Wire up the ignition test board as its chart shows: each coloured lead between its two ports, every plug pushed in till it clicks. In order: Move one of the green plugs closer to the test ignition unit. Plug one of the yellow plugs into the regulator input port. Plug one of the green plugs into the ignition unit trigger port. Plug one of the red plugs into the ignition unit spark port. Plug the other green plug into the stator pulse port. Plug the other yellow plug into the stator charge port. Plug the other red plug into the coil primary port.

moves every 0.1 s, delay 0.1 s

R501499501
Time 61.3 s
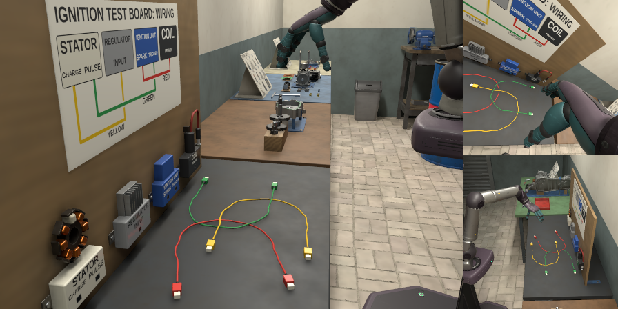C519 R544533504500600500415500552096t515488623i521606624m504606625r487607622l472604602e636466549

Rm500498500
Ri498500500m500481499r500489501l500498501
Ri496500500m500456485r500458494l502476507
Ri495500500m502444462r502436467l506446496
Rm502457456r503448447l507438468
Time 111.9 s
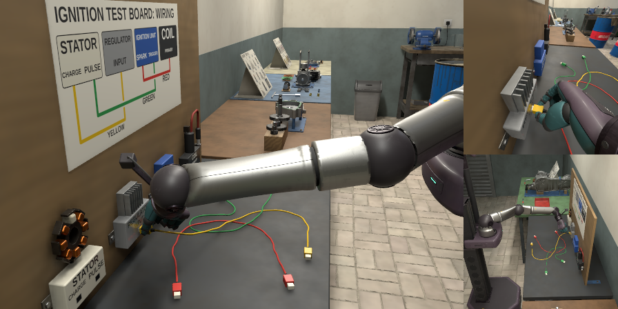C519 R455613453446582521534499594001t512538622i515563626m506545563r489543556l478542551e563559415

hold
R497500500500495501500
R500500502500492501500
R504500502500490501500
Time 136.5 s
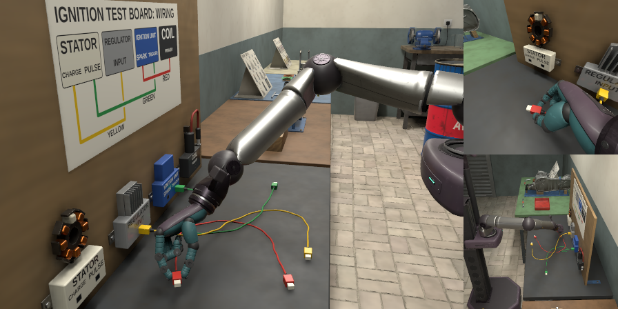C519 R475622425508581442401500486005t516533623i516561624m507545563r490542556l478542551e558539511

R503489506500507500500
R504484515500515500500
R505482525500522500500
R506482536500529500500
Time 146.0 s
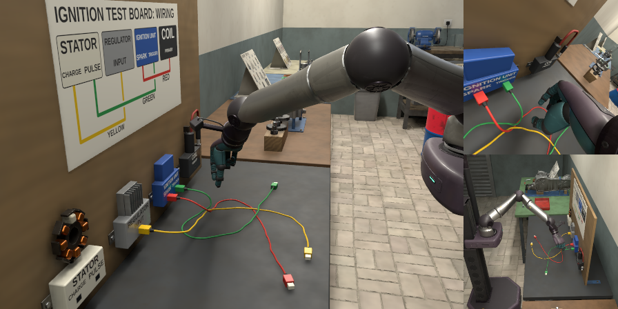C519 R493608512492600499470499596016t515525624i515569625m506543574r490540566l478539560e561521424

R540506533512472475500
R541507533514472476500
R541508532516472478500
R542509531517472479500
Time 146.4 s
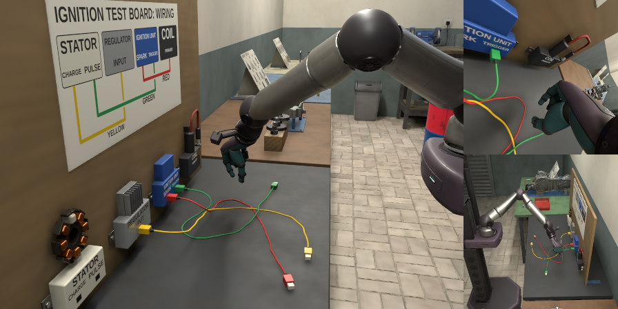C519 R506611523517598514442499582016t515525624i515569625m506543574r490540566l478539560e559514432

R542511531519472480500
R543512531520472482500
R542514530521473484500
R541516529521475486500
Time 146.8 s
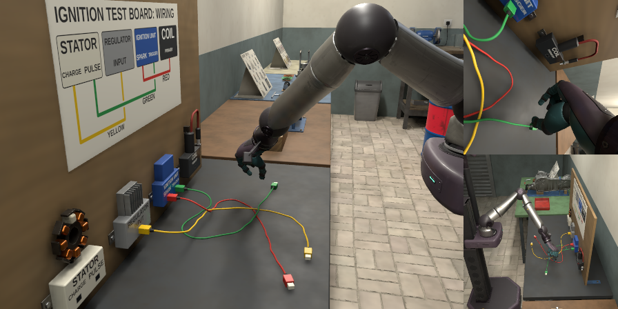C519 R520614534529587541420499560016t515525624i515569625m506543574r490540566l478539560e559512436

R536517525519478489500e488519508
R530518521517481492500e487523506
R522517516513486494500e488524506
R515515512509490496500e490524504
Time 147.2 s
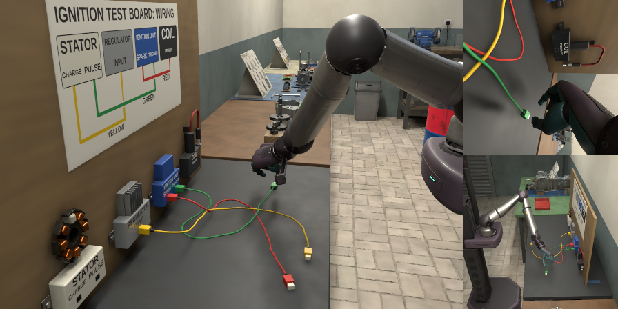C519 R531619543526572564408499539016t515525624i515569625m506543574r490540566l478539560e555517439

R508510507505494498500
hold
hold
hold
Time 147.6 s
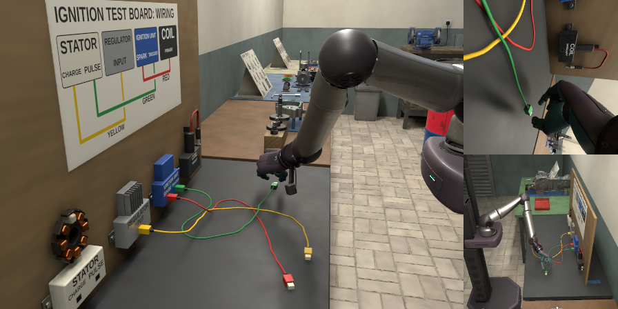C519 R533622545524567570405500532016t515525624i515569625m506543574r490540566l478539560e553522440

hold
R501504502
R501508504
R501513505
R501514504
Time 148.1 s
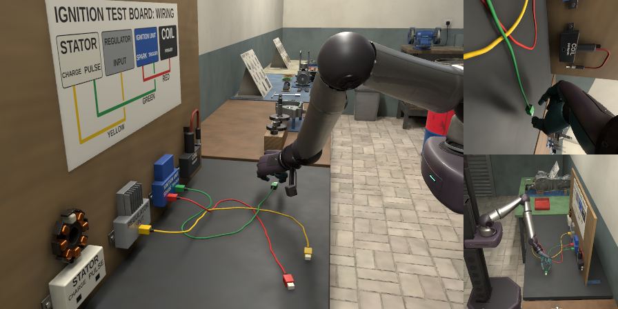C519 R533623545524567570405500532016t515525624i515569625m506543574r490540566l478539560e552524440

R501514503
R501512502t500501500
R501509502t500506499i500495499r500500499l501500499
R501506501t500502500i500497500r500499500l501500500
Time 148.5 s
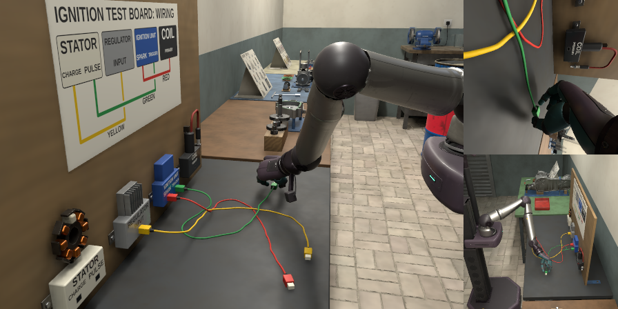C519 R533628546524567570405500532015t515526624i515569625m506543574r490540566l478539560e551528441

Rt501506499i501494499r500500499l501500499
Rt500499500i500502500r500500501l500500501
Ri500500501
Rt500502501i499498501
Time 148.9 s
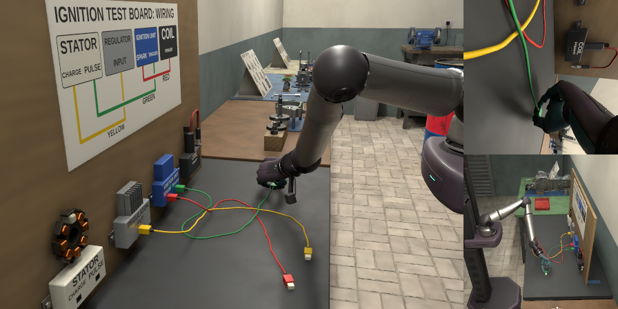C519 R533629546524567570405500532010t515530624i516565625m506543574r490540566l479539559e551529442

Ri500498501
Rt500504500i500495500
Rt501506500i501493500
Rt501506500
